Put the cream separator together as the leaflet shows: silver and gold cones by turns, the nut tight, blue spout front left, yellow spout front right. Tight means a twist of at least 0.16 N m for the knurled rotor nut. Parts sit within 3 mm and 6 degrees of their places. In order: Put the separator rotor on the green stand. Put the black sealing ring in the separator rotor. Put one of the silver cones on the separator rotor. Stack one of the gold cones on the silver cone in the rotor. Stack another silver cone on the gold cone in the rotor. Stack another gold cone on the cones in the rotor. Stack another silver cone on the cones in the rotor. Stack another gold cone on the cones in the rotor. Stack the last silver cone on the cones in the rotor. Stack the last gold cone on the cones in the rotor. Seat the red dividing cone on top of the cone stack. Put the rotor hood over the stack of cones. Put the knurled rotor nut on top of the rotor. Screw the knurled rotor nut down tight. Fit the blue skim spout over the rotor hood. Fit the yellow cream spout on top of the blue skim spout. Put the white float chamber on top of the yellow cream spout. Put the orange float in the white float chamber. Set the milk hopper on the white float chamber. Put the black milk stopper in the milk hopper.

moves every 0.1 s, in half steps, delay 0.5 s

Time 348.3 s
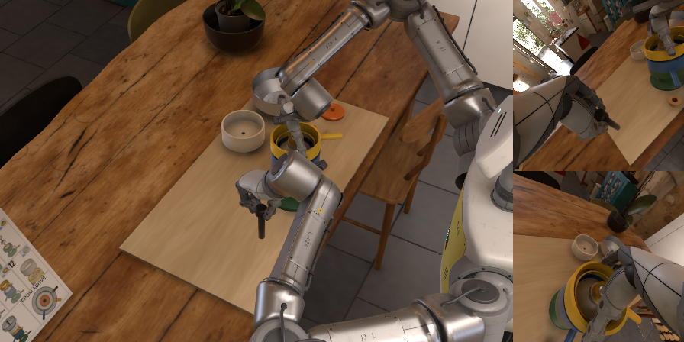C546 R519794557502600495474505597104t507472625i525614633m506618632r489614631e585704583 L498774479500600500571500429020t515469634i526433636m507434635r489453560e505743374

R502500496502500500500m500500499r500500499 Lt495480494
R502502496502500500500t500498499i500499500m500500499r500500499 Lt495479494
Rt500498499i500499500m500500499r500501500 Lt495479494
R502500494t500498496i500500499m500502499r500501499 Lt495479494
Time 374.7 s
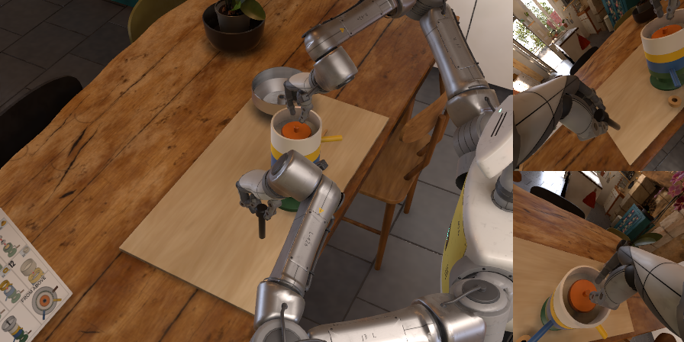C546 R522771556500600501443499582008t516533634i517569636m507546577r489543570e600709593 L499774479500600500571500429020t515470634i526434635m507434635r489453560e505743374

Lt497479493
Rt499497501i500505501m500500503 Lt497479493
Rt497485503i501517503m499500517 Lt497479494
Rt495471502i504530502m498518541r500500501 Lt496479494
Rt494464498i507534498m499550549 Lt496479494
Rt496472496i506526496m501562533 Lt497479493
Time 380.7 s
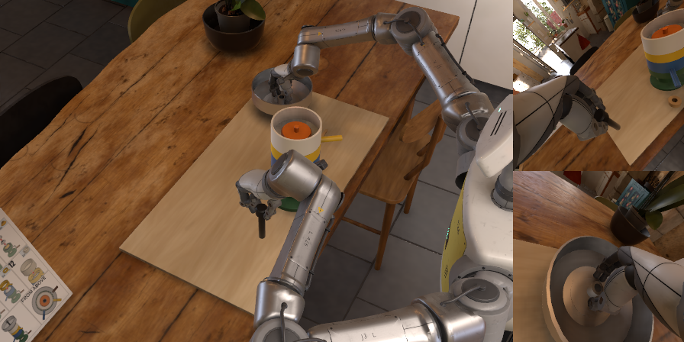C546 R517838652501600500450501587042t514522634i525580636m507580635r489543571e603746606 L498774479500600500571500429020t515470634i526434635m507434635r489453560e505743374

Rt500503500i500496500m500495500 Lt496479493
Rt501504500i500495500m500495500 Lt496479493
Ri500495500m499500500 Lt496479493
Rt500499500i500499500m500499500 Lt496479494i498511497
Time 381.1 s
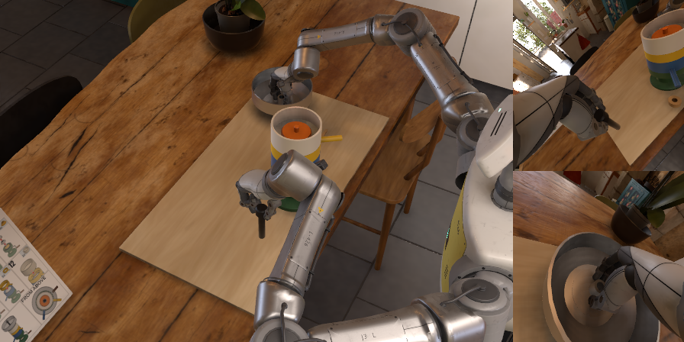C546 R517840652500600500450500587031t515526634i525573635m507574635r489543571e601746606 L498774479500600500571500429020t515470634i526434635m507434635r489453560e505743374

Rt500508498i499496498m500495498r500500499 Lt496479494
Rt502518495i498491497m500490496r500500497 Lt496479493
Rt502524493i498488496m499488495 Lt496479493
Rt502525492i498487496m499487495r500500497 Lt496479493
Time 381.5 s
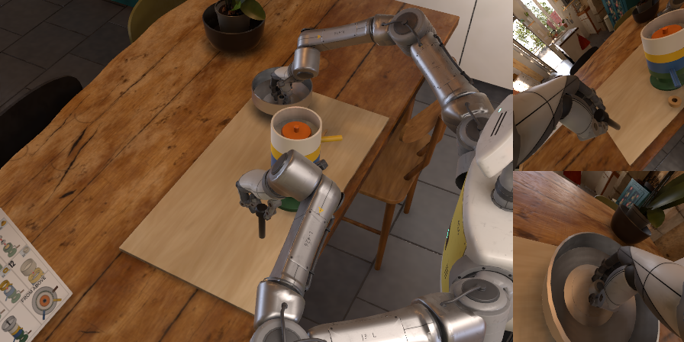C546 R517840652500600500450500587023t515529634i526568636m507569636r489543571e601746606 L498774479500600500571500429020t515470634i526434635m507434635r489453560e505743374

Rt502524492r500500497 Lt496479494i498511496
Rt502524492r500500497 Lt496479494
Rt502524491r500500497 Lt496479494
R500494498t502524491r500501497 Lt496479493
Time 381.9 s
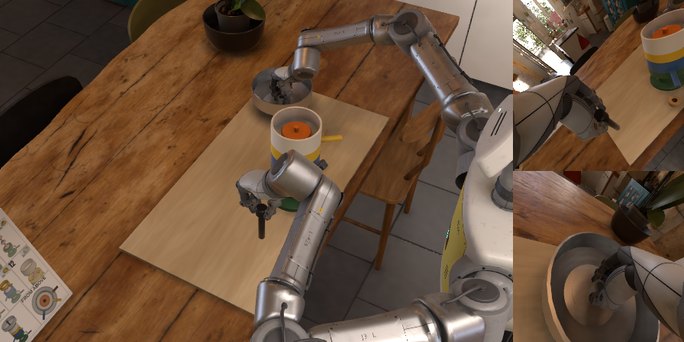C546 R517840652500600500450500587020t515531634i525567635m507568635r489543570e601746606 L498774479500600500571500429020t515470634i526434636m507434635r489453560e505743374

R500484498t502524491r500501497 Lt496479493
R500468498t501524491 Lt496479493
R502444496t501523492m500487494r500501498 Lt496479493
R502420496502498500500t501522492i498487495 Lt496479493
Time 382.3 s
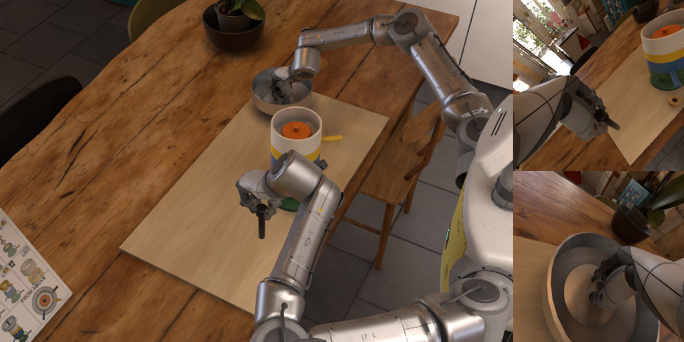C546 R517840652500600500450500586018t516532634i526566635m506567635r489543566e602746606 L498774479500600500571500429020t515470634i526434636m507434635r489453560e505743374

R502396496t501523492r500501499 Lt496479493
R500386496500496500500t501523492r500502499 Lt496479493
R500384496t501523492i497488496 Lt496479493
R500386498500496500500t501523492 Lt496479493
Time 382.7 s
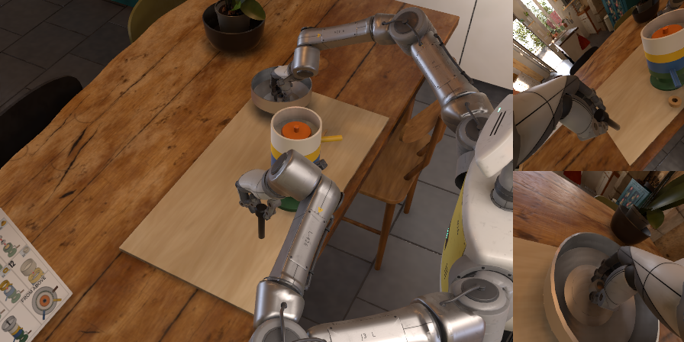C546 R516838653501600500450500586018t516533633i526566635m506568636r489544562e602745606 L498774480500600500571500429020t515470634i526434636m507434635r489453560e505743374

R500386498t501523492 Lt496479493
R500384496500498500500t501523492 Lt496479493
R502384492500496500500t501523492e502468492 Lt496479494
R501386482t501523492e502468490 Lt496479494
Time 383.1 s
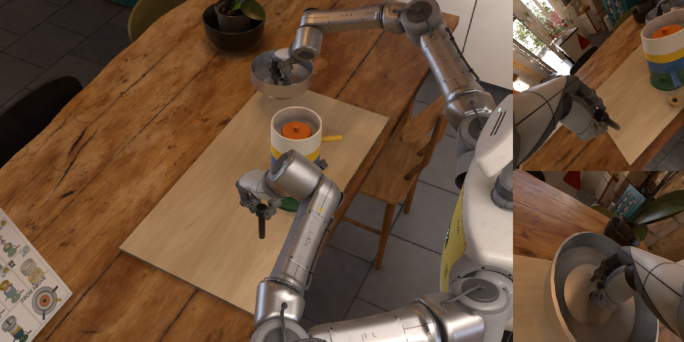C546 R517819652500600501448500586018t516532633i526566635m507568636r489546561e608737606 L498774479500600500571500429020t515470634i526434636m507434635r489453560e505743374

R502392466500496500500t501523492e504470490 Lt496479493
R502404446500496500500t501523492 Lt496479493
R504426422500494500500t501523492 Lt496479493
R504450402500492498500t501523492 Lt496479493
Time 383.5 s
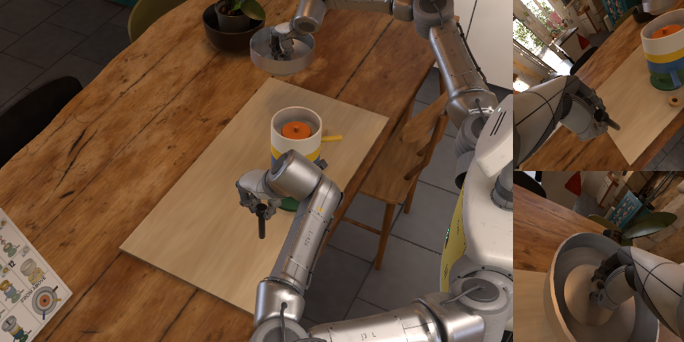C546 R516796653500600501447500585018t516532633i526566635m507568636r489547560e613731605 L498774480500600500571500429020t515470634i526434636m507434635r489453560e505743374

R505470392500492498500t501523492 Lt496479493
R503486388498494500500t501523492 Lt496479493
R503494388498494500500t500523492 Lt496479494
R505494388498494498500t500523492e496484494 Lt496479494
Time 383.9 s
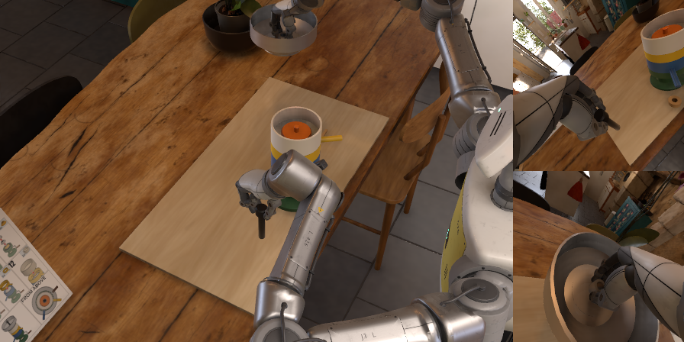C546 R517775646500600501444499583018t516532633i526566635m507568636r489547560e617724603 L498774480500600500571500429020t515470634i526434636m507434635r489453560e505743374

R505496386498492498500t500523492 Lt496479493
R505496384t500523492 Lt496479493
R505496386498494500500t500523492 Lt496479493
R503496388498492500500t500523492 Lt496479493
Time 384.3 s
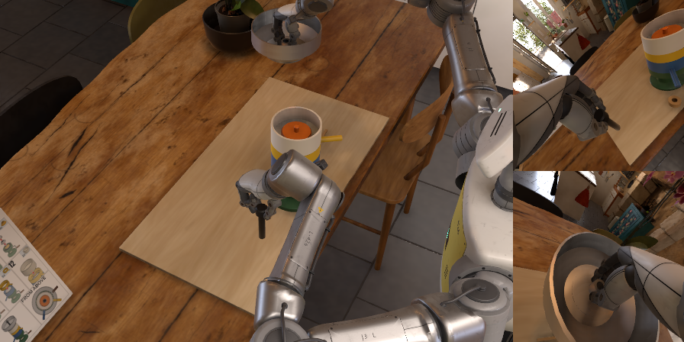C546 R518768625500600501440499580018t516532633i526566635m507568636r489547560e621721603 L498774479500600500571500429020t515470634i526434636m507434635r489453560e505743374

R503496388500492498500t500523492 Lt496479493
R505496386500494498500t500523492e457476486 Lt496479493
R505496386498494500500t500523492e455476484 Lt496479494
R505496392498494500500t500523492e451476482 Lt496479494
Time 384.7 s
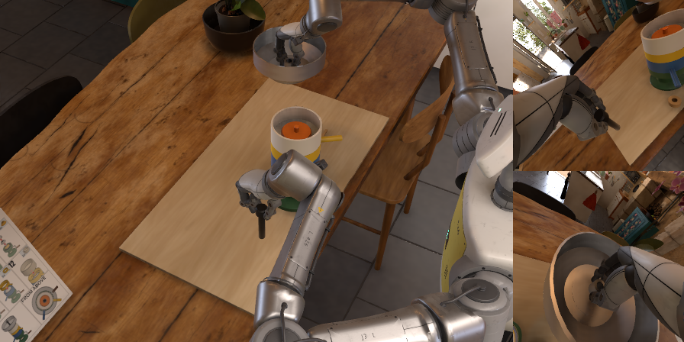C546 R519768602500600501436499577018t516532633i526566635m507568636r489547560e621718602 L498774479500600500571500429020t515470634i526434636m507434635r489453560e505743374

R504496406500494498500t500523492e451478482 Lt496479493
R503496424t500523492e457482484 Lt496479493
R504496446498498500500t500523492e469488487 Lt496479493
R504496466498498500500t500523492 Lt496479493
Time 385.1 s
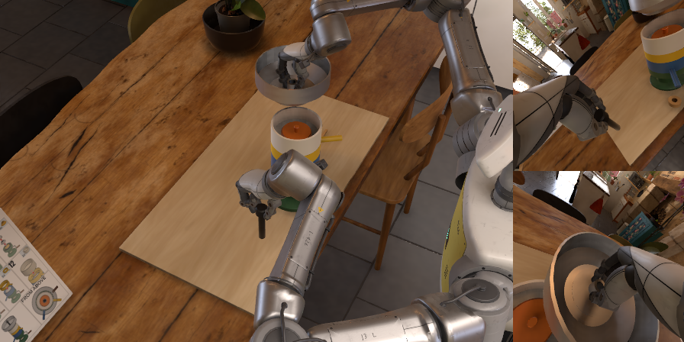C546 R520768579500600501433499574018t516532633i526566635m507568636r489547560e616715600 L498774480500600500571500429020t515470634i526434636m507434635r489453560e505743374

R503496484t500523492 Lt496479493
R502494492t500523492 Lt496479493
Rt500523492 Lt496479494
Rt500523492 Lt496479494
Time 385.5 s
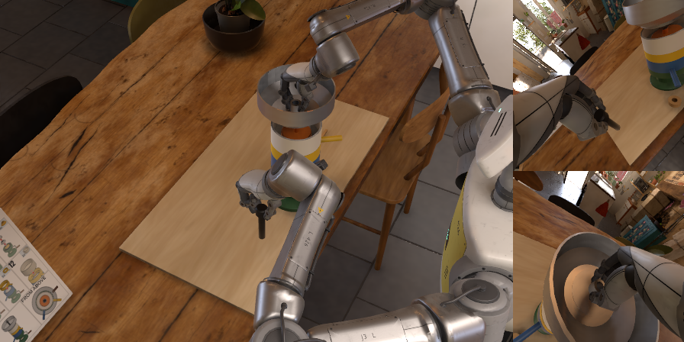C546 R522768560500600501430499572018t516532633i526566635m507568636r489547560e607710596 L498774479500600500571500429020t515470634i526434636m507434635r489453560e505743374

Rt500523492 Lt496479493
Rt500523492 Lt496479493
Rt500523492 Lt496479493
Rt499523492 Lt496479493
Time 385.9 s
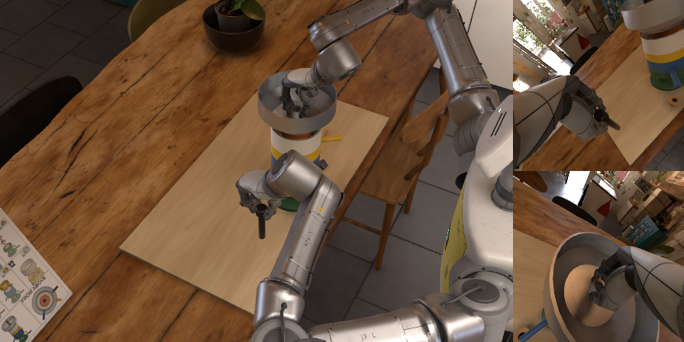C546 R522768555500600500430500571018t516532633i526566635m507568636r489547560e605709595 L498774479500600500571500429020t515470634i526434636m507434635r489453560e505743374

R502496498t499523492i498488496 Lt496479493
Rt499523492 Lt495479493
Rt499523492 Lt495479494
Rt499523492m499486493 Lt495479494
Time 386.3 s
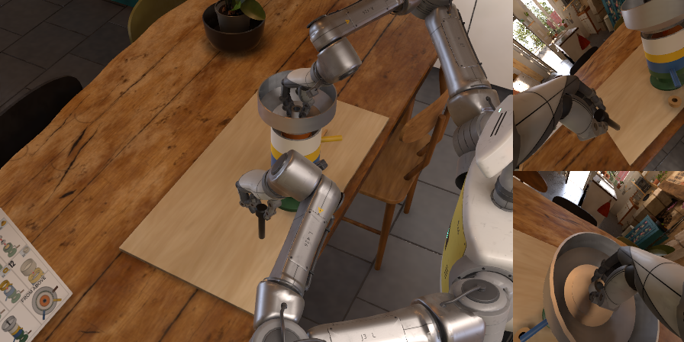C546 R522768555500600500429500571018t516532633i526566635m507568636r489547560e605709595 L498774479500600500571500429020t515470634i526434636m507434635r489453560e505743374

Rt499523492 Lt495479493
Rt499523492 Lt496479493
R504502496500500496500t499523492 Lt496479493
R508510494498500492500t499523492 Lt495479493
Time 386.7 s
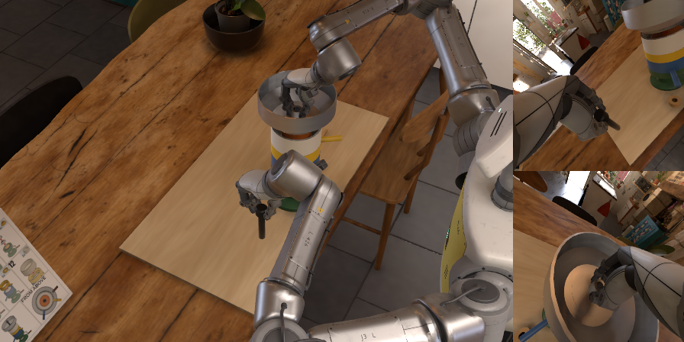C546 R522769555500600500429500571018t516532633i526566635m507568636r489547560e605709595 L498774479500600500571500429020t515470634i526434636m507434635r489453560e505743374

R506510494t499523492 Lt495479493
R502504498t499523492 Lt495479493
R500500500t499523492 Lt495479493
R500498500t499523492 Lt495479494
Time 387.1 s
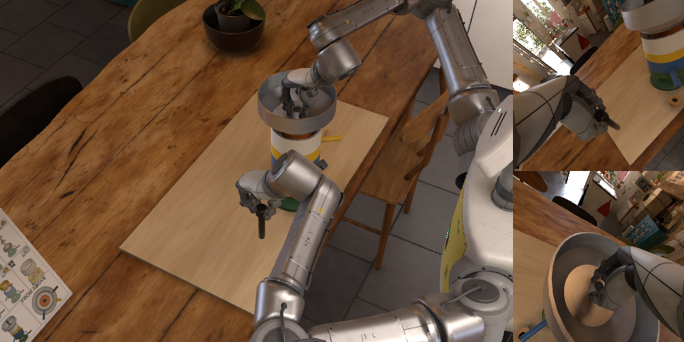C546 R522769555501600500429500571018t516532633i526566635m507567635r489547560e605709595 L498774479500600500571500429020t515470634i526434636m507434635r489453560e505743374

R500498500t499523492 Lt495479494
R498498502t499523492 Lt495479493
R500500500502500502500t499523492 Lt495479493
R502500498t499523492 Lt495479493
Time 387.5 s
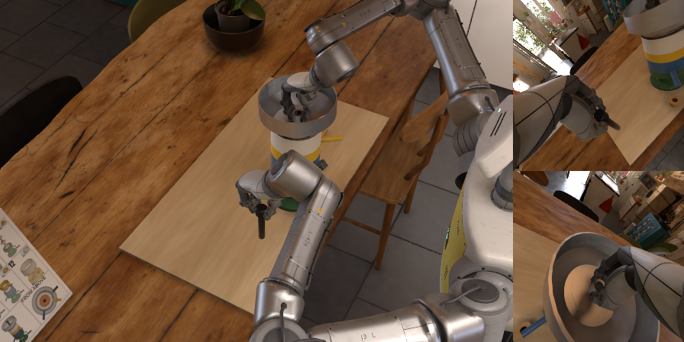C546 R523772555504600499430503571018t516532633i526566635m507567635r489547560e604710595 L498774479500600500571500429020t515470634i526434636m507434635r489453560e505743374

R504498496504500504500t499523492 Lt495479493
R504498494506500504500t499523492 Lt495479493
R504498494504500504500t499523492 Lt495479493
R504502494502500502500t499519494i498490497m500489495 Lt495479493
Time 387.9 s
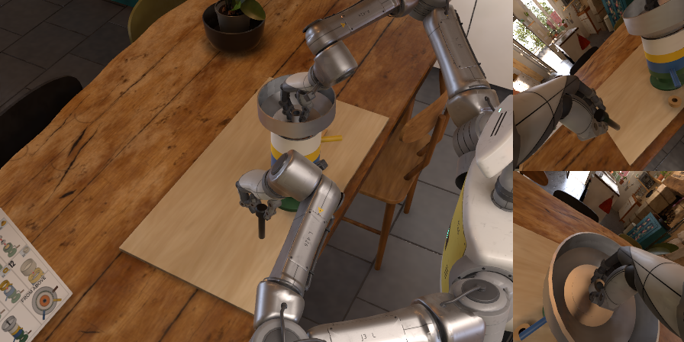C546 R522772556504600499430503571018t516532633i526566635m507567635r489547560e604710595 L498774479500600500571500429020t515470634i526434636m507434635r489453560e505743374

R504502496502500502500t499508498i499496499m500495498 Lt495479494
R504500496t500499500i500501500m499500500 Lt495479494
Rm500501500 Lt495479493
R502500498i500501500 Lt495479493
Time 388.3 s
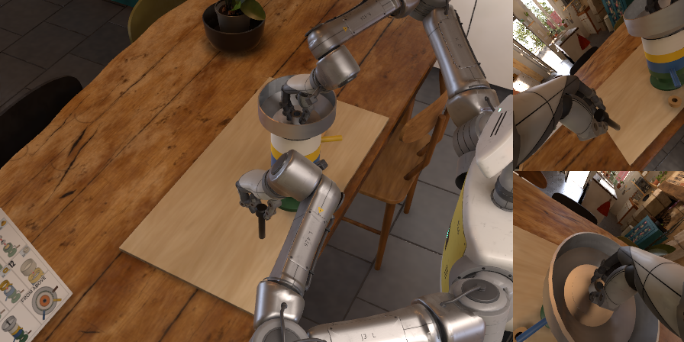C546 R522773556501600502429499571018t516532634i526566635m507567635r489547560e603710595 L498774479500600500571500429020t515470634i526434636m507434635r489453560e505743374

Rt500499500m500500499 Lt495479493
Rt500498500i500502500m500502500 Lt495479493
Rt499494500i500507500m500507500r500499502 Lt495479493
Rt498489500i500513499m500511499r500499505 Lt495479493
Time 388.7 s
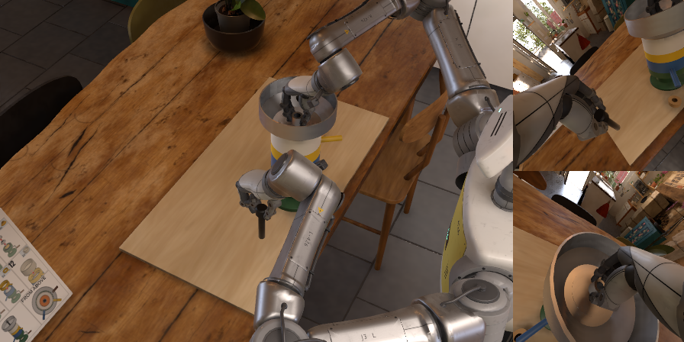C546 R522774555500600503430498571021t515531634i526567636m506569636r489547560e603711595 L498774479500600500571500429020t515470634i526434636m507434635r489453560e505743374

Rt498488500i499511499m500508499r500499506 Lt495479493
Rt498489500i499505500m500504500r500499506 Lt495479494
Rt499492500r500499505 Lt495479494
Rt499494500i500501500m500502500r500498504 Lt495479493
R502498498i500501500 L502496498t495479493
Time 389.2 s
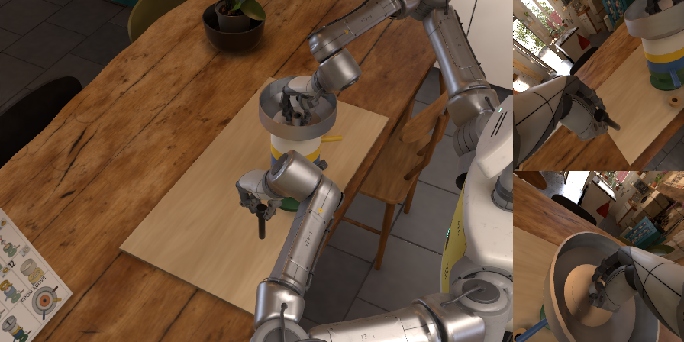C546 R522774555500600503430498571029t515528634i527572636m506574636r489546561e603711595 L498774479500600500571500429020t515470634i526434636m507434635r489453560e505743374

R502488498m500501500 L502488498t495479493
R502472498t500500501r500500501 L502478498t495479493
R502444498t501504500 L502454498t495479493
R502418498t501506500 L502426498500502500500t495479493
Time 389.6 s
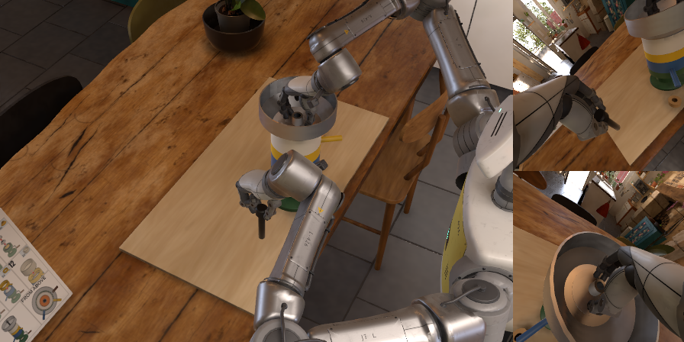C546 R522774555500600503430498571048t513516633i526580635m506580635r489545569e603711595 L498774479500600500571500429020t515470634i526434636m507434635r489453560e505743374

R506402502t501505500e517474489 L504404498500504500500t495479493
R512398509e523474489 L504394498t495479494
R533420530 L504388500500504502500t495479494
R556456557 L504388504t495479493
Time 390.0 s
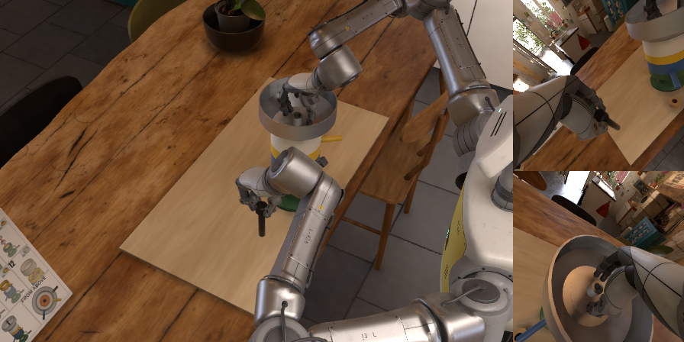C546 R522770555500600503429498571052t513514634i526581635m506582635r489543571e604710595 L498771479500600500571500429020t515470634i526434636m507434635r489453560e505741374

R571486575 L511396525500504500500t495479493e512440539
R576502582 L518406547500506500500t495479493
R576506582 L525430569500506500500t495479493
R574506579 L530456587502508500500t495479493
